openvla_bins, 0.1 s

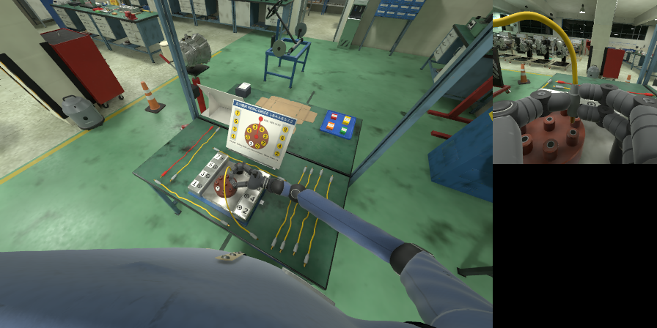R -81 47 892, -93 -26 27, 37 -76 53, 8, tips 0 -17 159, 15 13 160, -15 14 160. Base. Head 20 53. Camera 1718, 0 -60 -80

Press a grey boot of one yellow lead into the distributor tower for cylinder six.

128 128 128 128 128 128 0 128 128 128 128 128 128 128 128 128 128 128 128 128 128
